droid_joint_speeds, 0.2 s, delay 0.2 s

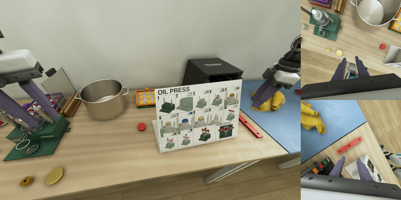R joints 107 59 -102 59 -84 96 -58, 519 -518 171, 0 0 -100, -85 53 0, 48. L joints 125 68 -92 119 -63 110 -90, 333 301 277, 0 0 -100, 57 -82 0, 36. Torso joints 405. Base. Head 0 41. Camera 154 0 502, 75 0 -66, 0 -100 0

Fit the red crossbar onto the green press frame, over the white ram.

[-0.14, 0.02, -0.02, -0.09, 0.01, -0.15, 0.60, 0.63, 0.00, 0.00, 0.00, 0.00, 0.00, 0.00, 0.00, 0.72, 0.000, 0.000, 0.000, 0.00, 0.00, 0.00]
